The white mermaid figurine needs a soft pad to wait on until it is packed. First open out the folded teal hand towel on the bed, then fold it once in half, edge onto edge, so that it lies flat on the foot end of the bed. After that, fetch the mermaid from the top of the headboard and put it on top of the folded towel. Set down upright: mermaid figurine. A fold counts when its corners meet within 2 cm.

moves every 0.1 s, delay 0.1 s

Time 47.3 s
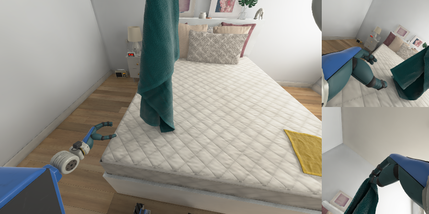C541 R497437379500517598499402517000t513538624i521546624m502549625e561494289 L436627348585526545547500412072t515496624i521410626m504410625e380597228 E509541

L499501534500517502500e488448577
L501502532500517502500e502466565
L504501533500517502500
L508501531499518501500
L512501529499518501500
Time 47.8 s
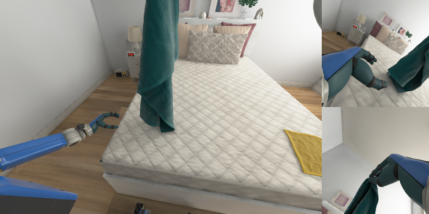C541 R498437379500517598499402517000t513538624i521546624m502549625e562494289 L437629365595528517517501402072t515496624i521410626m504410625e374574267 E509541

L515501528500518502500
L517500526500518502500
L519499524500518501500
L521500521500517501500
L525500517500516501500
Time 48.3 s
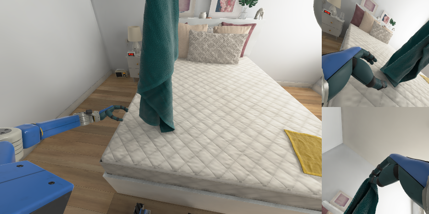C541 R497437378500517598499402517000t513538624i521546624m502549625e562494289 L443630378595529487486500401072t515496624i521410626m504410625e389576292 E509541

L528502512500514501500
L533504503500509501500
L538505494
L535506488
L528505488
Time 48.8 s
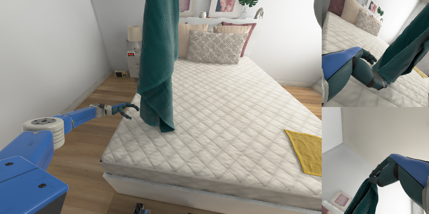C541 R497437378500518598499402518000t513538624i521546624m502549625e561494289 L460633383588530465463499407072t515496624i521410626m504410625e405581305 E509541

L520503491
L515501493
L508500496
hold
L501498498
